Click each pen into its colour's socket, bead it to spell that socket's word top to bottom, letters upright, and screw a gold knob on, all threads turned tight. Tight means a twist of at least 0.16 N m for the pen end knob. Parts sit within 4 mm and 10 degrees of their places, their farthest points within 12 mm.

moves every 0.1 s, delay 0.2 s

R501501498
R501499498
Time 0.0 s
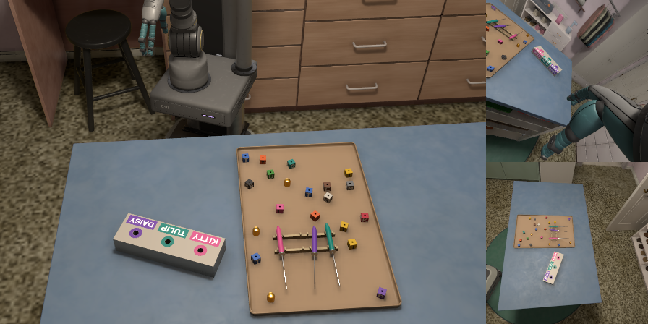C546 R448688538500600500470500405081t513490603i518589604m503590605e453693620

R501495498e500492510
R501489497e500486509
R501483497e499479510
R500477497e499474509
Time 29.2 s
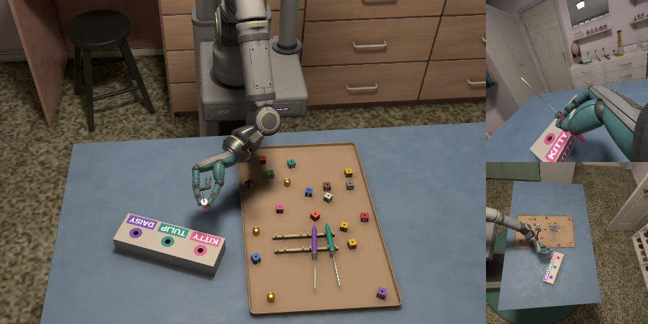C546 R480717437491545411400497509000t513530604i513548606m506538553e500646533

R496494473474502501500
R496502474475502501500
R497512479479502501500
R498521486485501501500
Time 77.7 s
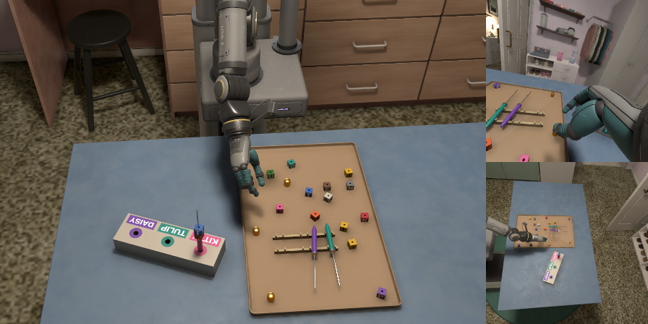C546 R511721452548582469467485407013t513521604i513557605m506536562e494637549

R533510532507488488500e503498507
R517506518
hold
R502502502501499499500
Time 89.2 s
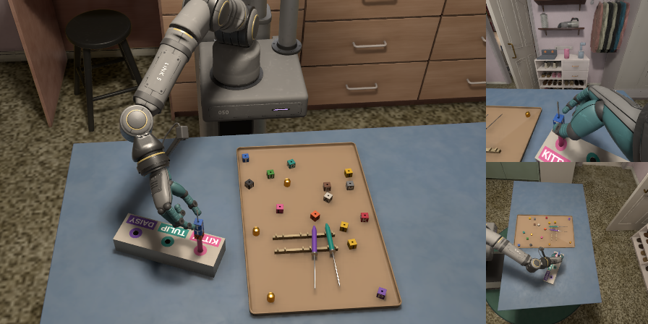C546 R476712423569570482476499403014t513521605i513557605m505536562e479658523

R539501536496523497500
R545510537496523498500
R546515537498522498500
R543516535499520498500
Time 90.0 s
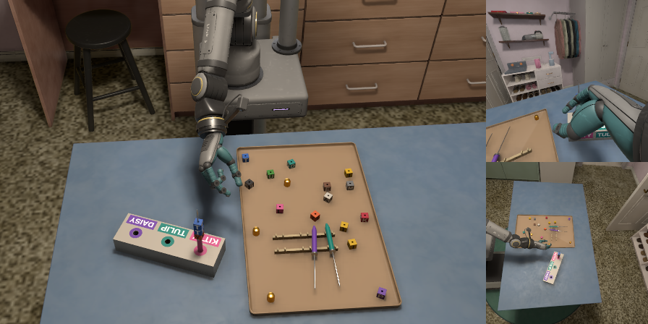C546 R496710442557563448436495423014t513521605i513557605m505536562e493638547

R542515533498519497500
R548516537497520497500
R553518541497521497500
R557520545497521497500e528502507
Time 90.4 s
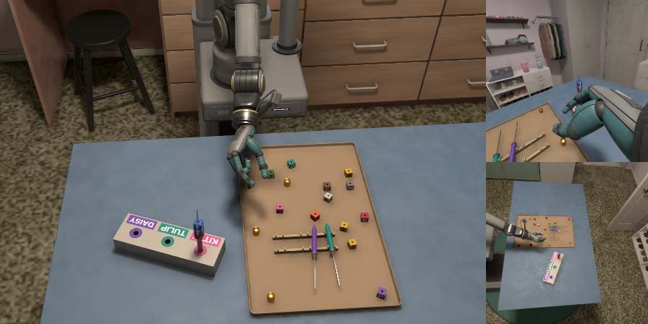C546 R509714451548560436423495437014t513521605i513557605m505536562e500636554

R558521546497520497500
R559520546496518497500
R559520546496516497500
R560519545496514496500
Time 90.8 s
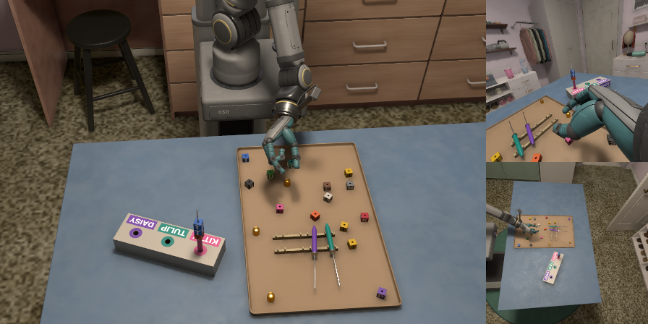C546 R527719465535555424411496455014t513521605i513557605m505536562e508637556

R560519545496512496500
R560519545496511496500
R557523543496511496500
R550531538496510497500
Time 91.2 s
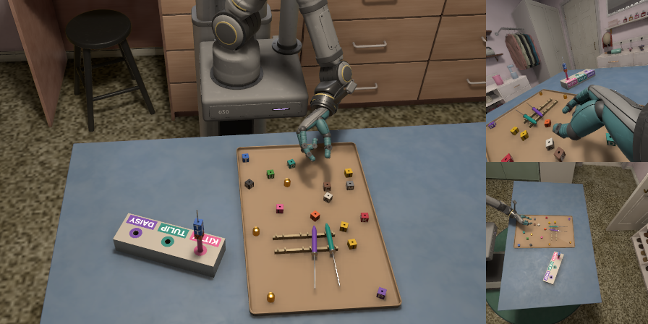C546 R547725481524550417404498471014t513521605i513557605m505536562e524643555

R539537530497508497500
R524538519498506498500
R512531510
R504520503
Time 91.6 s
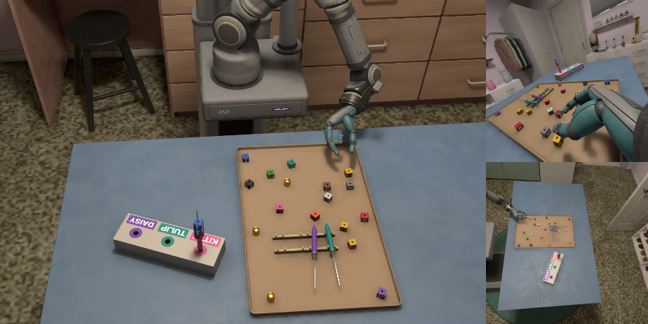C546 R560733491517546413402499480014t513521605i513557605m505536562e535650555

hold
hold
hold
hold
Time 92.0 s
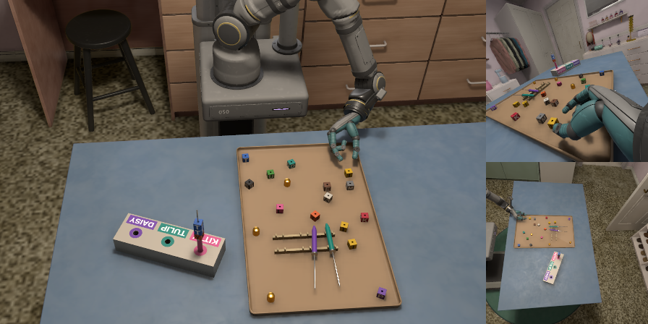C546 R562739493516545412402500482014t513521605i513557605m505536562e541656554

hold
hold
R498501499
hold
hold
R499501499
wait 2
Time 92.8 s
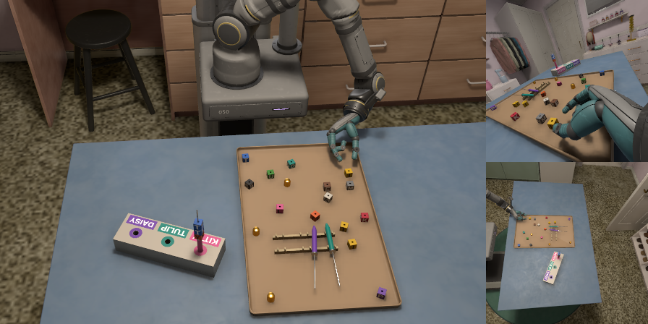C546 R562739492516545412402500482014t513521605i513557605m505536562e541656554

R500502493
R501504487
R501508481500501500500
R502511480
R501513483
R501514489
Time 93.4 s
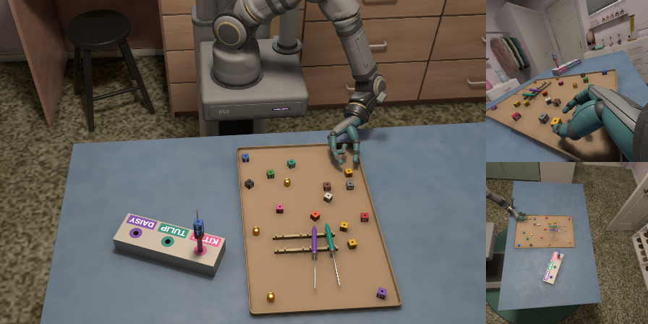C546 R562740490516545412402500482014t513521605i513557605m505536562e542657553

R500511494
hold
R499504499
hold
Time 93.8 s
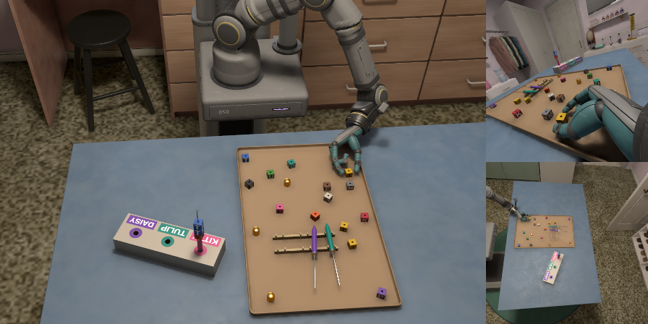C546 R563744485515545412401500483014t513521605i513557605m505536562e544661550

hold
hold
Rt500506500i500495500
hold
Ri500495500
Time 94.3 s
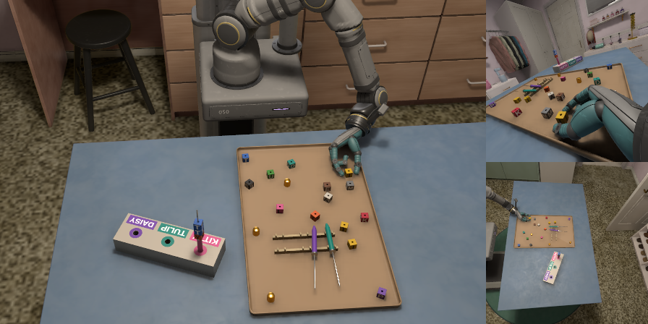C546 R563745485515545412402500483014t513521605i513557605m505536562e544662550

Rt500505500i500495500
Rt500505500i500495500
Rt500504498i500495498
Rt501509496i502491496m500500498
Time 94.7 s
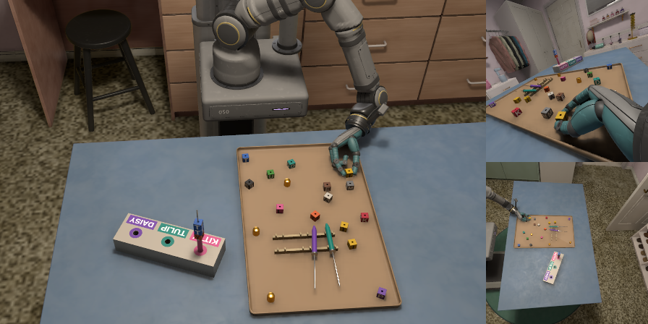C546 R563745485515545412402500483006t513526605i513552606m505536562e544662550

Rt501514495i502487495m500500497
hold
Rt501513496m500500497
R499496499
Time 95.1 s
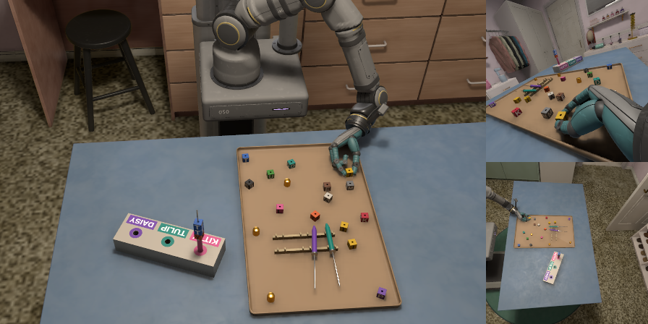C546 R563745485515545412402500483004t513527604i513550605m505537561e544662550

R497487498m500500497
R491476494500501500500
R482466487500503500500
R470462478500504500500m500500498
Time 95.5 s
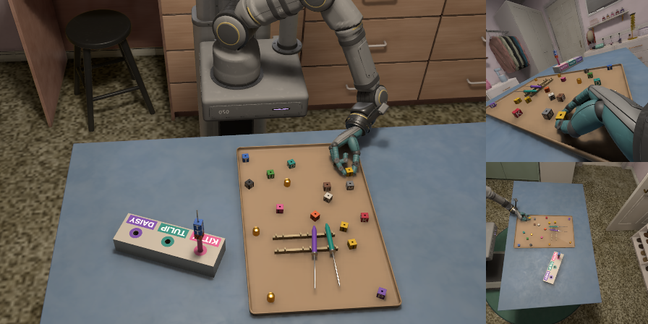C546 R563743485515545412402500483004t513528604i513551605m505537557e542659550

R459464470500505500500e470472502
R451469465500506500500
R447473462500507500500m500500498
R446475461500507500500
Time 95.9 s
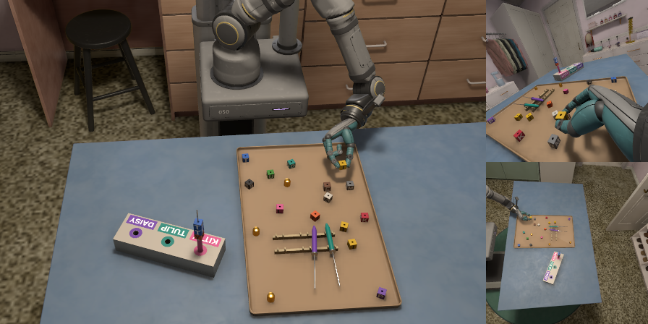C546 R556732480513546412401500486004t513528604i513551605m505537555e536653550

R445476460500507500500
R444476460500507500500
R444476460500507500500
R444476460499506500500
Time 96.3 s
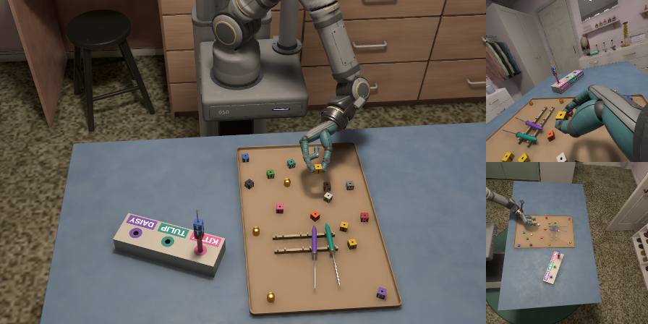C546 R537723466505546411400500494004t513528604i513551605m505537553e526646548

R445476460499506500500
R444476461500506500500
R445476461500507500500
R444476461500507500500
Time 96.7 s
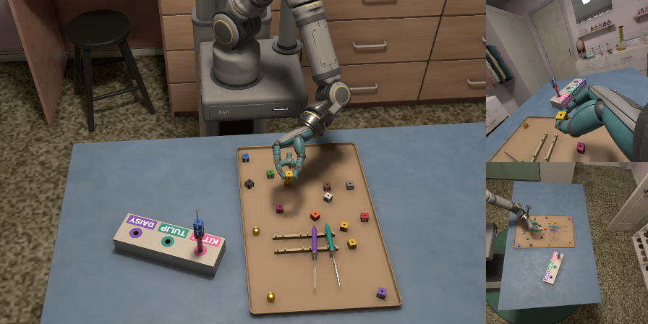C546 R522716454500545411400500500004t513528604i513551605m505537553e521644546

R444476460500507500500
R445476460500506500500
R445476460500506500500
R446478462499506500500
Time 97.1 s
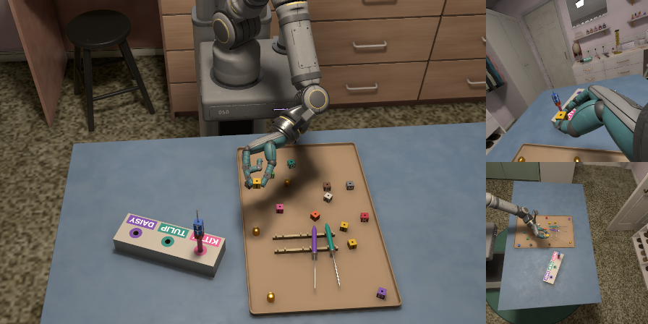C546 R505708442493546411400500508004t513528604i513551605m505537553e516644542

R447481463499506500500
R455489469499505500500
R466500476500504500500
R478507485
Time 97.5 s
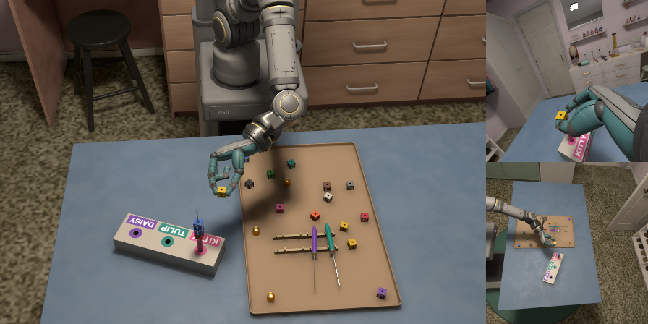C546 R488700429487546412401500515004t513528604i513551605m505537553e512647536

hold
R495505497
hold
hold
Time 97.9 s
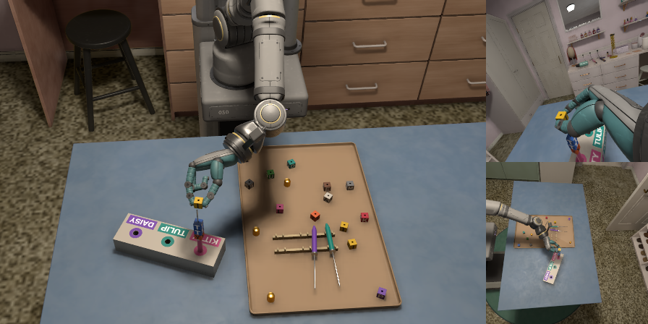C546 R479701423484546412402500518004t513528604i513551605m505537553e510650531

hold
hold
hold
R500502501
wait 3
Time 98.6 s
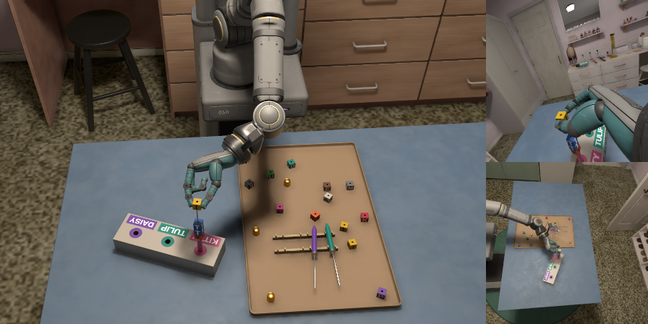C546 R479701423484546412402500518004t513528604i513551605m505537553e510650531

R499504499
R498507499
R497511499
R498513499
R499517499e506505496
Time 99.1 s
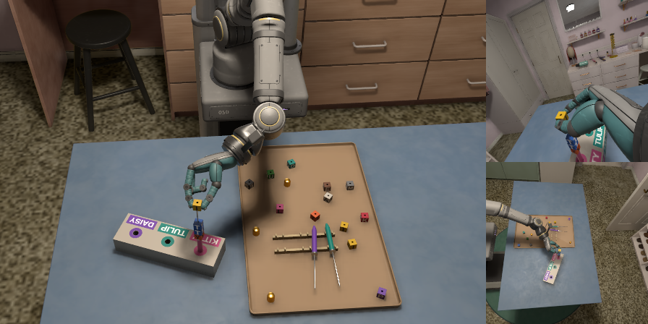C546 R479702422484546412402500518004t513528604i513551605m505537553e511651530

R499521500
R499524500
R499523500
R499518500
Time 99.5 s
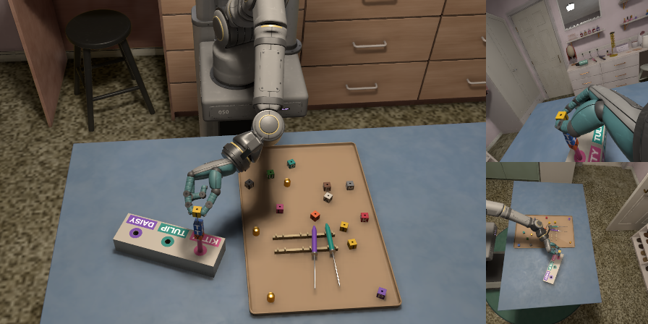C546 R478707422484545412402500518004t513528604i513551605m505537553e512652529

hold
hold
hold
hold
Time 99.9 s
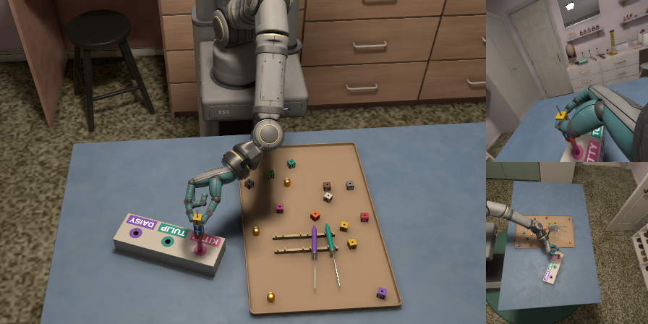C546 R478712422484545412402500518004t513528604i513551605m505537553e513655527

Rt500506498i501494498
Rt499500500i500499500
Rt500499500i500501500
Rt500499500i500502500
Rt500498500i500502500
Rt500497500i500503500
Rt500496500i500503500
Ri500503500m500500504
Rm500500505
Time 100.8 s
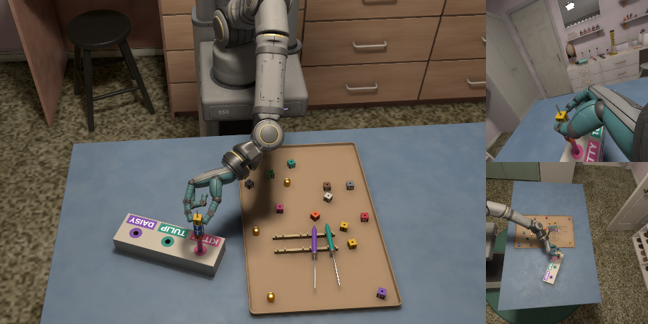C546 R478712422484545412402500518009t512524604i513554605m505537553e513655527

Ri500502500m500500505
Rm500500504
Rm500500504
R502499505500499500500
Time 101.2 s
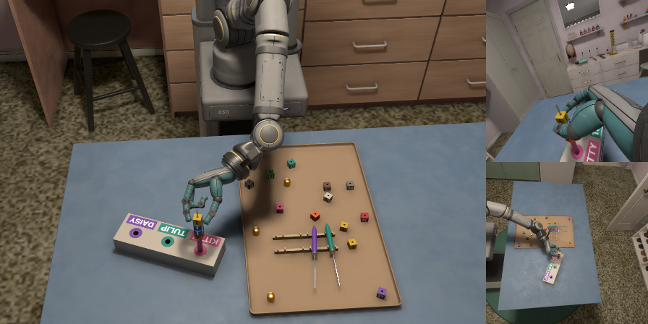C546 R478712422484545412402500518013t512522604i513558605m505536559e513655527

R505496513500498501500
R513494521501493501500m500500501
R522496526502487502500
R531501525503482502500
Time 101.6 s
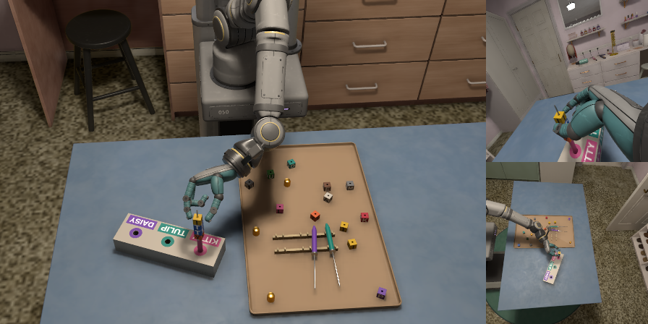C546 R479711424485545412401500517013t512521604i513558605m505536562e513654528

R536507520504478503500
R539511515504476503500
R540513512505474503500
R540513511505474503500
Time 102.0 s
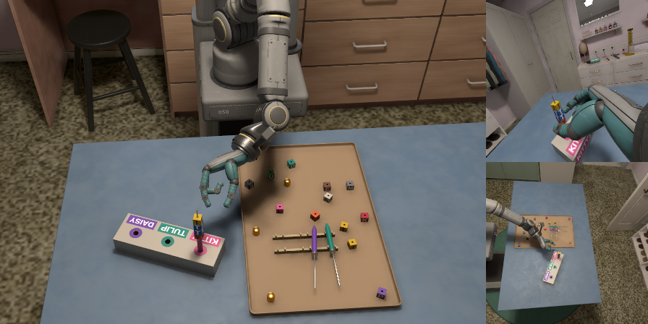C546 R489711432500548412400497498013t512521604i513558605m505536562e514647536

R540513510505474503500
R540514510504474503500
R540514509504474503500
R540514509504474503500
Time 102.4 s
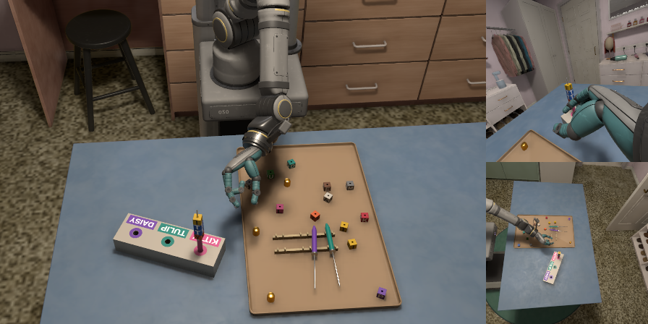C546 R503715435523552418405494470013t512521604i513558605m505536562e513644541

R539513509505474503500
R540513509505474503500
R540513509505474503500
R540513508504474503500
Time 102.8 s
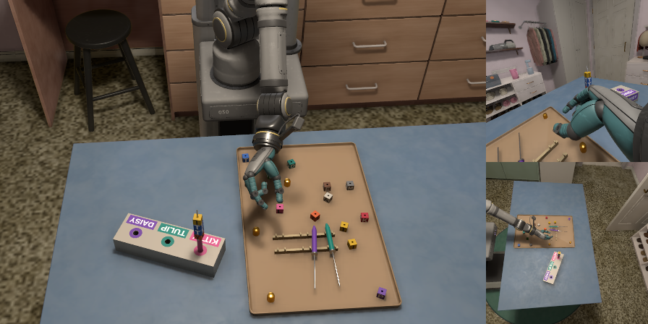C546 R516719439542557430417493444013t512521604i513558605m505536562e511643542

R540513508504474503500
R541513508504474503500
R541513508504474503500
R541513508504474504500
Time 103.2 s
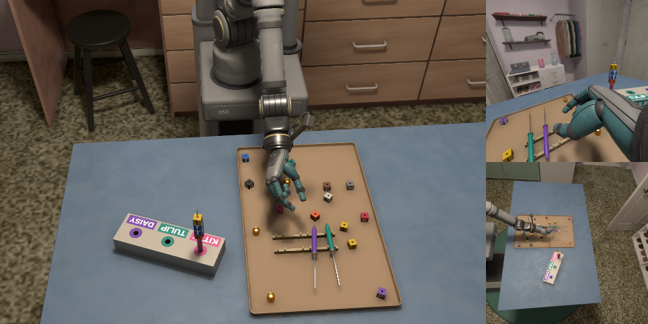C546 R530723442558562446436493423013t512521604i513558605m505536562e508642541

R541513508504474504500
R541513508505474503500
R542513507504474503500
R541515507504474503500
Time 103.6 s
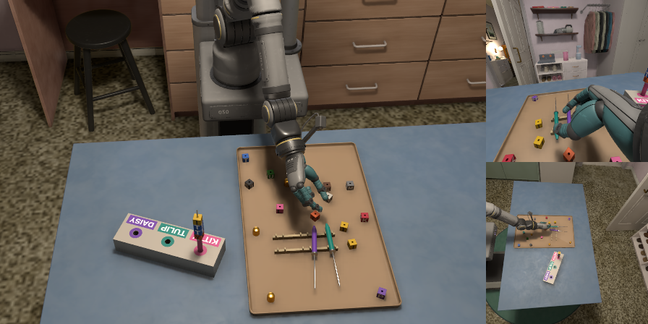C546 R543727446567566467461494408013t512521604i513558605m505536562e506644538

R540517507504475503500
R533519506503479502500e488515480
R525522505503484502500
R515520503
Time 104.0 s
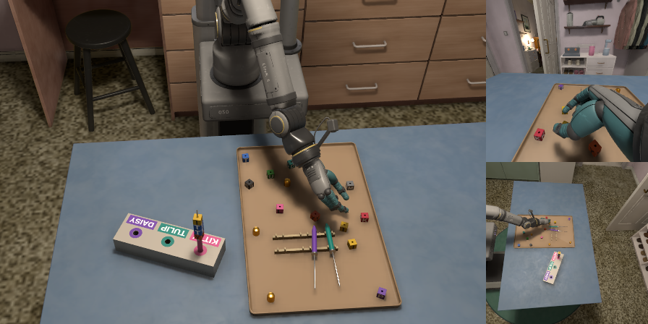C546 R557732449571570490487498401013t512521604i513558605m505536562e502647532

R508515502501495501500
hold
hold
hold
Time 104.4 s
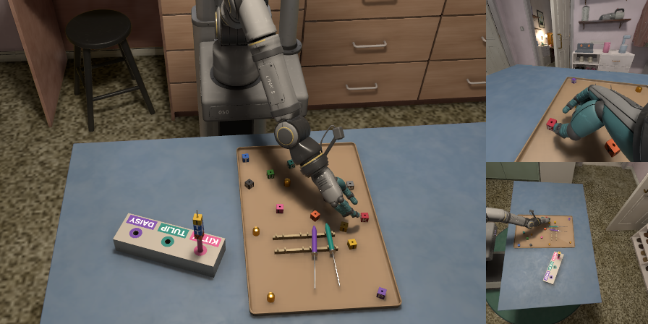C546 R562737450570571499498500400013t512521604i513558605m505536562e500652526

hold
R504504500
R510508499
R514513499
R515516499
R511517499
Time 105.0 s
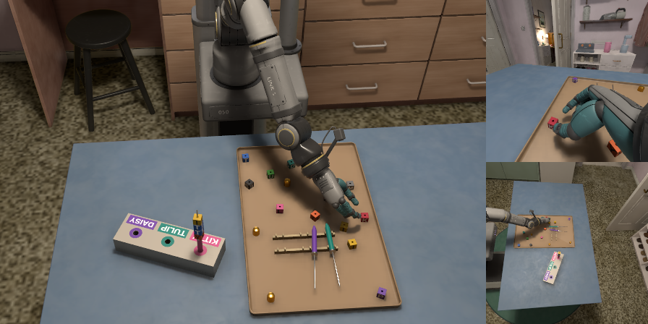C546 R563738450570571499499500400013t512521604i513558605m505536562e501653525

R507516500
R503512500
R501508500
hold
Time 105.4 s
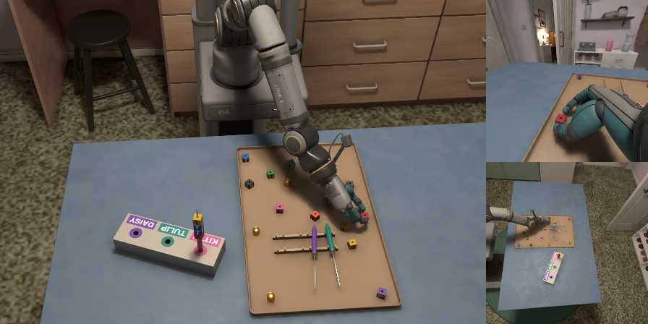C546 R567743450570571499499500400013t512521604i513558605m505536562e505656523

hold
hold
Rt500505500i500495500
hold
Ri500495500
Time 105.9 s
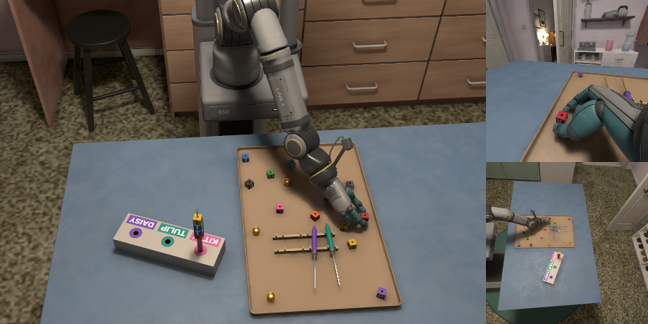C546 R567744450570571499499500400013t513521604i513558605m505536562e506657523

Rt499504500i500495500
Rt499504500i500495500
Rt499500500i500498500
Rt500505498i501494498m500500499
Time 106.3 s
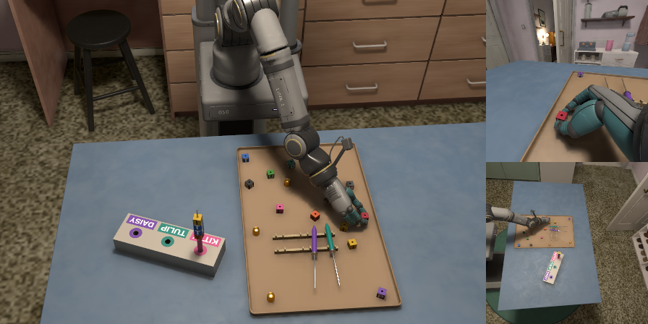C546 R567744450570571499499500400006t513526605i513552606m505536562e506657523

Rt501510497i502489496m500500497
Ri502491497
Rt500506498i500496498m500500497
Rm500500497
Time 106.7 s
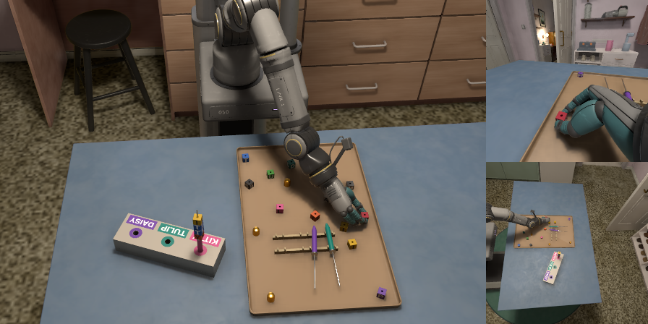C546 R567744450570571499499500400004t513526604i513550605m506536560e506657523

Ri500495498
R499496500t500505499m500500497
R497486499
R490475497499501498500
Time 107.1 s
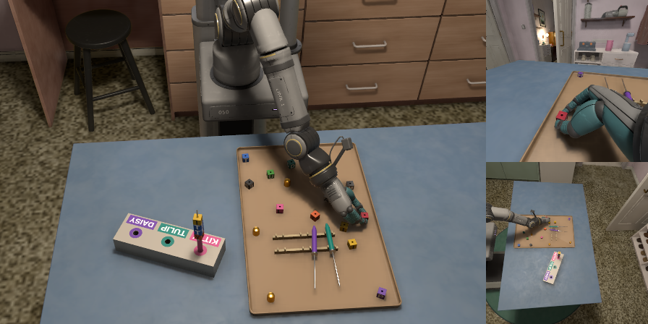C546 R567744450570571499499500400004t513527604i513551605m506537557e506657523

R479465494498501497500
R464462490496502495500
R451463487495503494500
R442468484494503493500e467486515
